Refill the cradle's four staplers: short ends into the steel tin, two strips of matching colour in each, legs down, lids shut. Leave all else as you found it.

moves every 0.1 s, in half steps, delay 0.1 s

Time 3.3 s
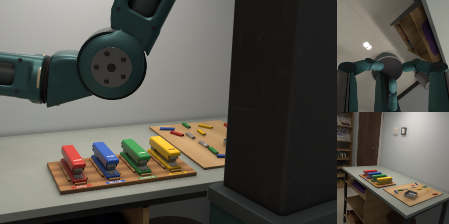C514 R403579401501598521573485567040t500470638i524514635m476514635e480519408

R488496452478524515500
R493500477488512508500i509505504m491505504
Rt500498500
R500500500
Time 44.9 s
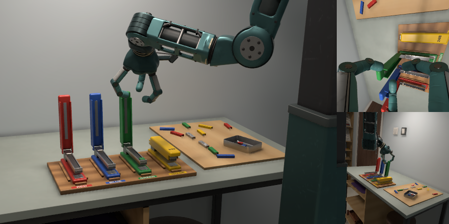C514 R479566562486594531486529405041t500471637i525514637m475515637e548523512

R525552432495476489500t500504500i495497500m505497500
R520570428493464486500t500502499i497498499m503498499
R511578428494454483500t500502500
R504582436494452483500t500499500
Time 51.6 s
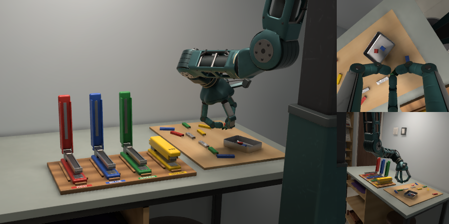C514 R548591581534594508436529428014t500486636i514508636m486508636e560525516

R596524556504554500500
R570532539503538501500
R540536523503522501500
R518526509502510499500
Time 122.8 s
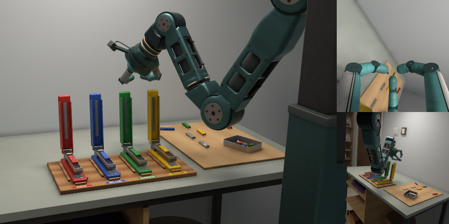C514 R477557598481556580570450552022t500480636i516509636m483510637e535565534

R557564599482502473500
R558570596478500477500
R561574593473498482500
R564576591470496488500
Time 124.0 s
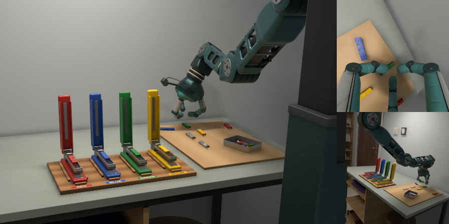C514 R517602649486590542565477572022t500480636i516509636m483510637e553543573

hold
hold
hold
R499502498
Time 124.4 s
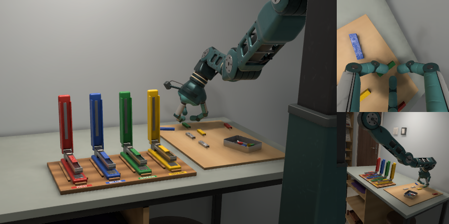C514 R518604649485590541566478572022t500480636i516509636m483510637e553542574

R499512498
R496522497
R497524499
R499522498
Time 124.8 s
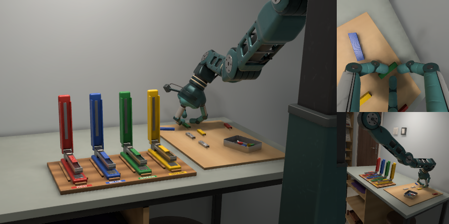C514 R517607649485590541566478572022t500480636i516509636m483510637e553542574

R502514499
hold
R500500500
hold
Rt500503500i498499500m503498499
Rt500505500i496498500m505497499
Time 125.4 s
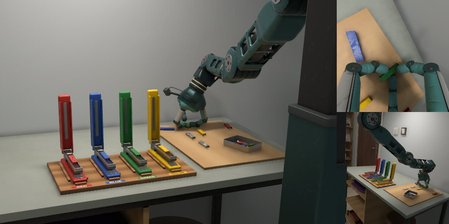C514 R517610649485590541566478572022t500480636i516509636m483510637e553542575

Rt500505500m504497500
Rt500504500i496498500m504498500
Rt500499500i496498500m499500500
Ri496498500m500500499
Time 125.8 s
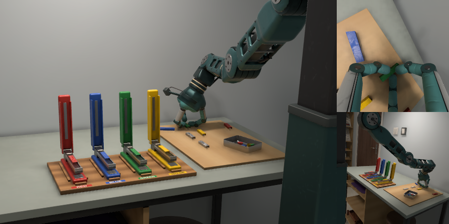C514 R517609649485590541566478572014t500485637i513507636m486508637e553542575

Ri496498500
Ri496498500
Ri496498500
Ri496498500
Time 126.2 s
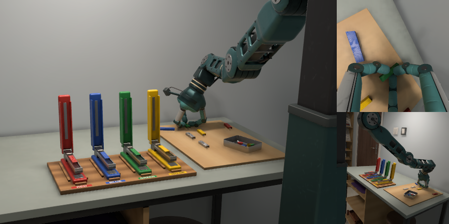C514 R517610649485590541566478572011t500483636i508505636m486508636e553542575

Rt500502499i499499499m502499499
Rt500502500i498499500m502499500
Rt500505500m504498500
Rt500501499i499499499m501499499
R500500500
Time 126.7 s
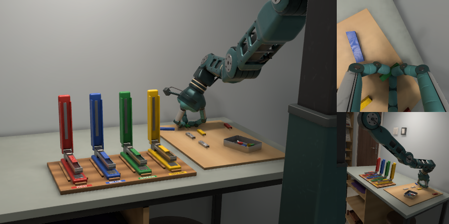C514 R517609649485590541566478572008t500484637i505503636m487508637e553542575

R500494500
R500484500
R500474500
R500468500
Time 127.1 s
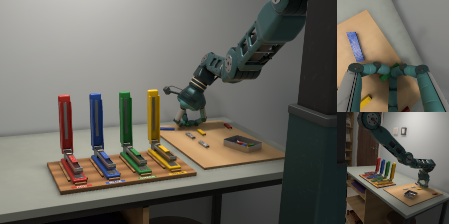C514 R517608649485590541566478572007t500484636i504502635m486508636e553542574

R500478500
R500492500
hold
hold
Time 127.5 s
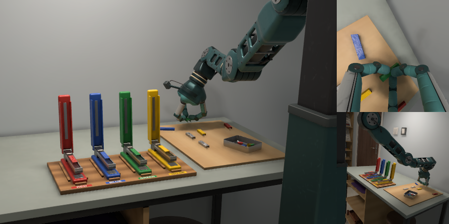C514 R517604649485590541566478572007t500484636i504502635m486508636e553543574

R496484487506498499500
R494468470513498498500
R495466444514498497500
R499468429517498498500
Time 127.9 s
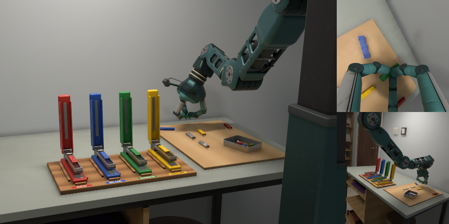C514 R517599645485588546565473571007t500484636i504502635m486508636e553549569

R502472417520498499500
R504470403520498504500
R505470391518498509500
R504470380515500513500
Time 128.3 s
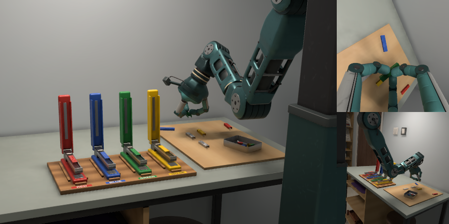C514 R517592626483580557564465568007t500484636i504502635m486508636e556564550

R500470377511500517500
R492472379506498522500
R482474382500498522500
R474480382492496520500
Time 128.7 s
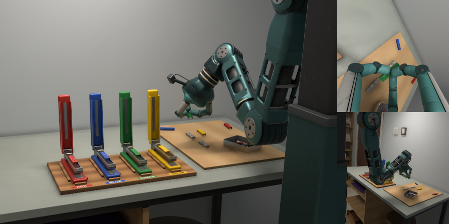C514 R516586601473573563569469566007t500484636i504502635m486508636e562574528

R465488383486496516500
R457496385478494511500
R454504387473494504500
R448514389471494494500
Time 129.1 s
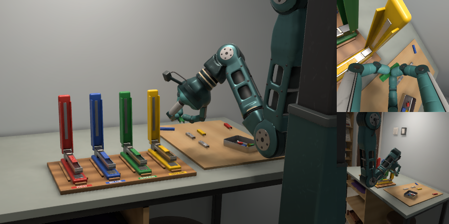C514 R508583576464577553569484571007t500484636i504502635m486508636e566577513

R444520394469494486500
R437524397472494480500
R434528401480494477500
R432530406487496477500
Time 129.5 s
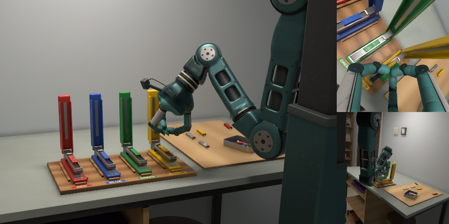C514 R496588553472589536565490575007t500484636i504502635m486508636e563577512

R436532418493496481500
R454536442498498487500
R475536468499498494500
R491524486
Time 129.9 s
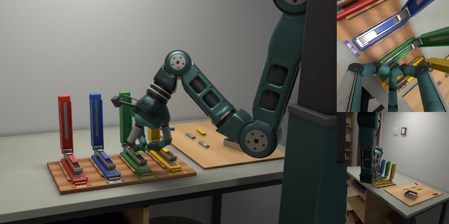C514 R485596538483593532562485577007t500484636i504502635m486508636e556576513

hold
R500500500500500500500
hold
hold
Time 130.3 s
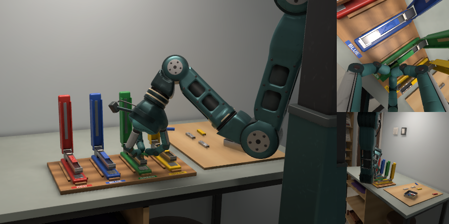C514 R484597537484593532562485577007t500484636i504502635m486508636e556576512

hold
hold
R500508500
R498514501
R495510509499500503500
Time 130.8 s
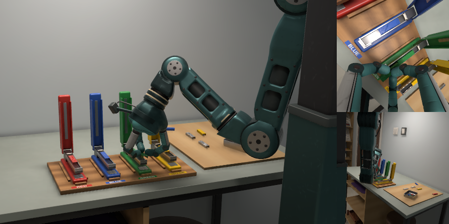C514 R484599537484593532562485577007t500484636i504502635m486508636e557576512

R493502517496500506500
R491500522496502506500
R492500520499502507500t500501500m502499498
R496504511508500507500
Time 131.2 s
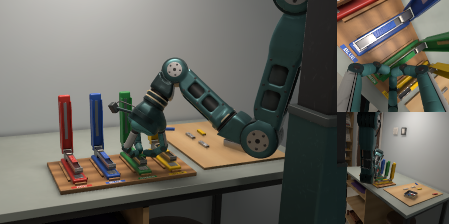C514 R482599540481593530563488577007t500484636i504502635m486508636e557576513

R500510500515498508500
R504508498512500505500
R504502500505500502500
R501502502505500493500
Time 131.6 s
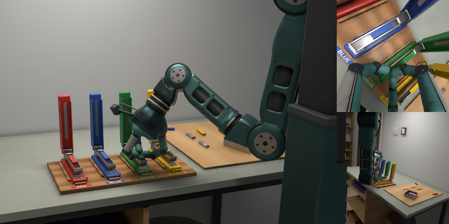C514 R482601541476590537563486576007t500484637i504502635m487508635e561577511

R497504499508500485500
R497502499505500487500
hold
hold
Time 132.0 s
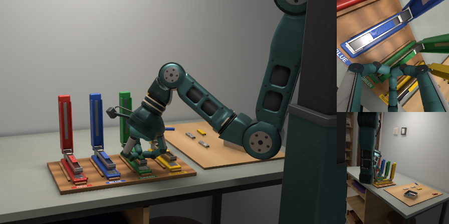C514 R482601541483590540562478575007t500484637i504502635m487508635e558576511

hold
hold
Rm502500500
hold
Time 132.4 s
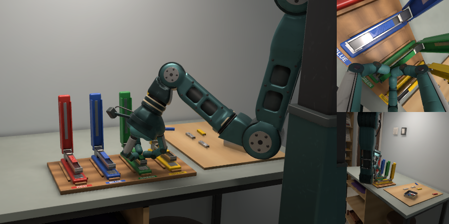C514 R482601541483590540562478575007t500484637i504502635m487508635e557576511

hold
Rm501500499
Rt500499500m500500499
R500498500i501501500m499501499
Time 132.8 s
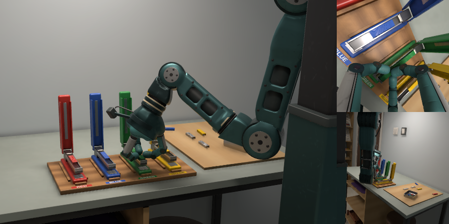C514 R482601541483590540562478575007t500484636i504502635m487508636e557576511

R500494500t500498500i502501500m498501500
R502480499t500497500i504502500m497502500
R509466505503500501500t500496500i511506501m496502501
R527466523505498506500t500499500i511506501m498501501
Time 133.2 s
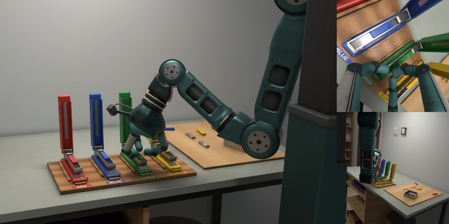C514 R483598541483590540562478575013t500481636i507504635m484509636e557576512

R548474543508496512500
R568484567512498516500i504502501
R581490583516502519500
R582494591516508519500
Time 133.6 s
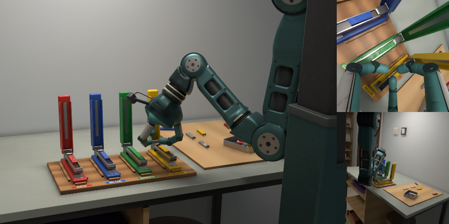C514 R494593552474585546563479575022t500481636i516509636m483510637e564577510

R578496596515514517500
R573500600515518513500
R568504603513518509500
R561506608511514504500
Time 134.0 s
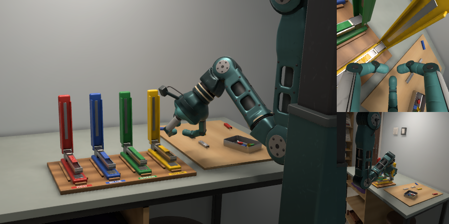C514 R510592573469576557572480566022t500481636i516509636m483510637e572577504

R555508613510510497500
R546510618505504491500
R540512618497500488500
R535514621490498489500
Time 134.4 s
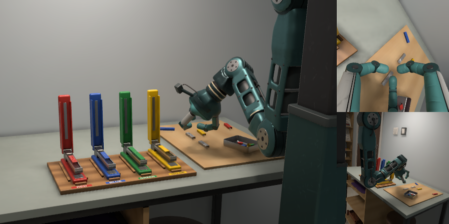C514 R521594597473574562575475562022t500481636i516509636m483510637e567577513

R529516619484498490500
R526518612479498494500
R524522600479498497500
R518530569483498497500
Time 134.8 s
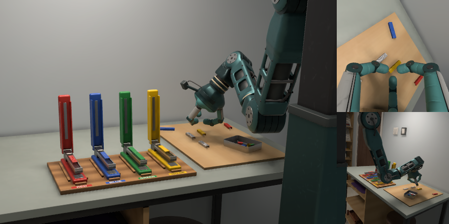C514 R528598622476583551572480566022t500481636i516509636m483510637e564571540

R509536538488500499500
R503524512
R501508502
hold
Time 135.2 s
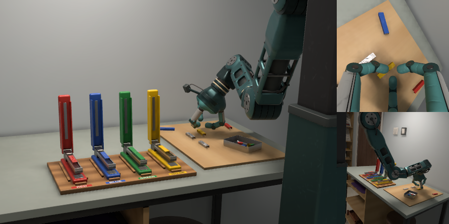C514 R530604629476586545572484568022t500481636i516509636m483510637e564565551

hold
hold
R499512498
R498524496
R498528496
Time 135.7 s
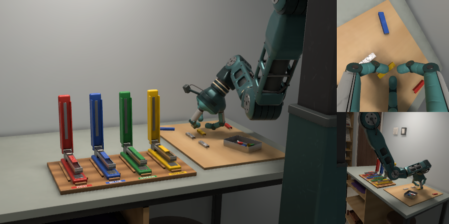C514 R530605629476586545572484568022t500481636i516509636m483510637e564565551

R499522498
R498512501
hold
hold
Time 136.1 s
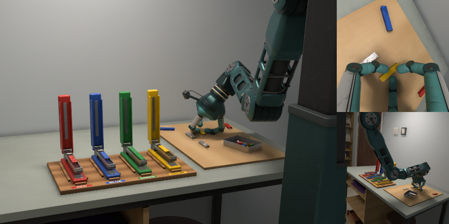C514 R530609629477586545572484568021t500481636i516509636m483510636e564566550

Rt500505500i496498500m504498500
hold
Rt500505500i496498500
Rt500502500i496498500
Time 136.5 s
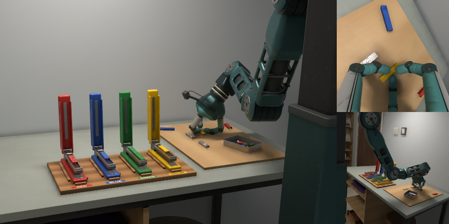C514 R530609629477586545572484568015t500485637i513508636m486508636e564566550

R500504500t500499499i496498500m499500500
Rt500499499i496498500
Ri496497500
Ri496497500
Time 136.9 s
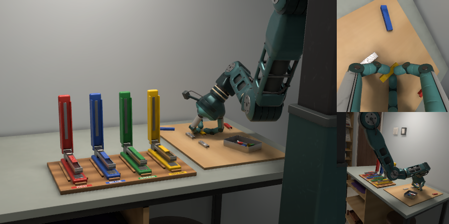C514 R530609629477586545572484568011t500484636i509505637m486508636e564566550

Ri496497500
Rt500502499i499499498m501499500
R498498501
R498492501i500500499
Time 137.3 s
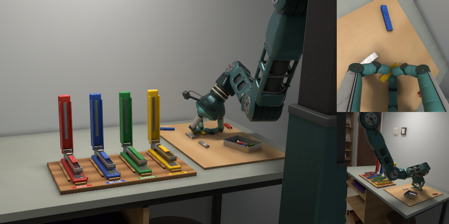C514 R530609629477586545572484568008t500484636i505503636m486508635e564566550

R498480501
R500468500m502499499
R502470499
hold
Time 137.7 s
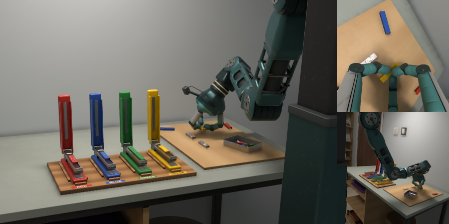C514 R529604629477586545572484568008t500485636i505503635m486508636e564565550

hold
hold
R494484483502502499500
R490470461504504498500
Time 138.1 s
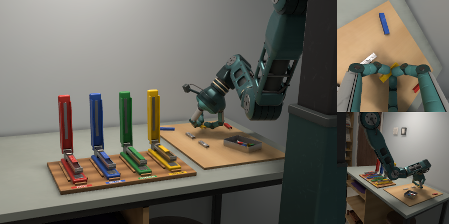C514 R530603628477586545572484567008t500485636i505503635m486508636e564565551

R484468426507508496500
R480472394510510497500
R477474375510510502500
R476476374509508505500
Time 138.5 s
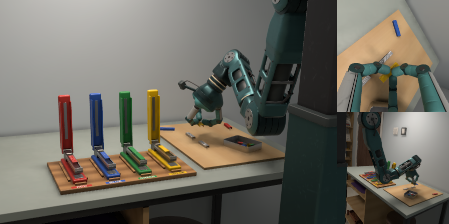C514 R526596611481584552576479562008t500485636i505503635m486508636e563572537

R474478373504506507500
R470482374497500508500
R461492379489494505500
R451502381482490500500
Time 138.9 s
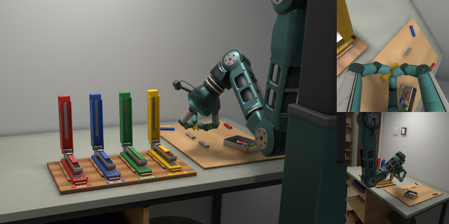C514 R520592584479582553578482560008t500485636i505503635m486508636e567577515

R443508383478486495500
R442508386477484493500
R447504392484484494500
R459504402493486499500
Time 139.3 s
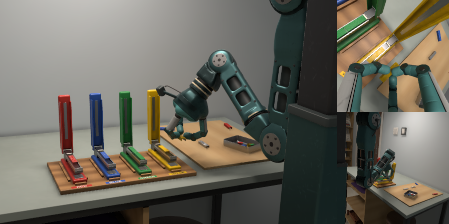C514 R508593559477589539572488569008t500485636i505503635m486508636e569577508

R474516428498490501500
R488528457499494503500
R495522480
hold
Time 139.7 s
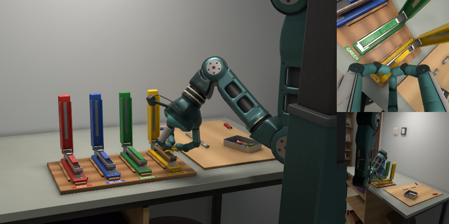C514 R504597545475590537567489573008t500485636i505503635m486508636e574577503

hold
hold
hold
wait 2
R500508500
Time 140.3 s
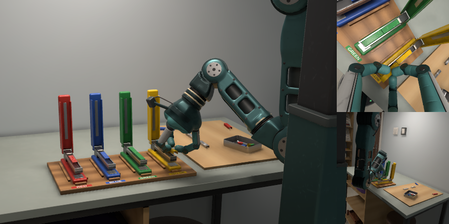C514 R503597545475590536567489573008t500485636i505503635m486508636e575577503

R499514503
R497512508499502503500
R494504516498502505500
R492500520499500507500
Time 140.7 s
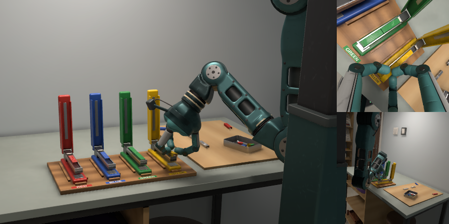C514 R503599546474590536568490573008t500485636i505503635m486508636e575577502

R490500520499500507500
R495506512508500507500
R499508503515500508500
R504506498512500505500
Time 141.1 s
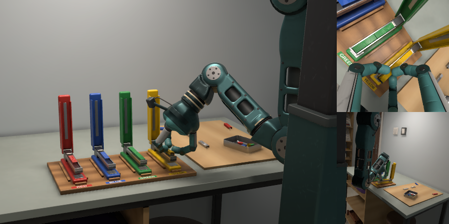C514 R501600550470588537568493573008t500485636i505503635m486508636e575577502

R504502500505500502500
R500502500505500493500
R497504499508500485500
R497502499505500488500
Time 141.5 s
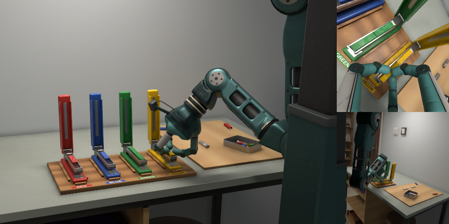C514 R502600550469585543568488572008t500485636i505503635m486508636e578577500

R500500500502500495500
R500500500
hold
hold
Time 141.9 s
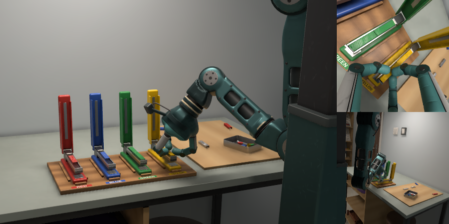C514 R502601550474585545567482572008t500485636i505503635m486508636e577577502

Rt500501500
R500498500m501500500
Rt500499500m499500500
R500494500t500498500i501501500m499501500
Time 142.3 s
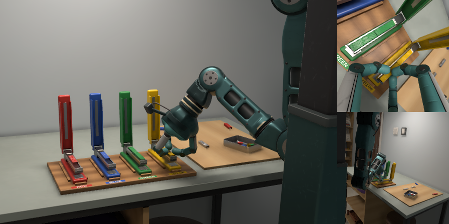C514 R502600550474585545567482572008t500485637i505503635m486508636e577577502

R503480501t500497500i502501500m498501500
R508468507500502500500t500496500i509505501m496502500
R520468528501504502500t500498500i510506501m497502500
R534476552504508503500m499500500
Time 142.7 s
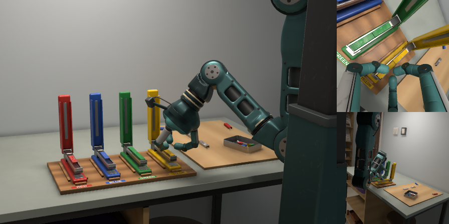C514 R503596551474585546568483571017t500481637i510506636m483510636e575577502

R547488579504510505500
R555496600504514505500
R557500608505516502500i501501500
R553504610504516500500
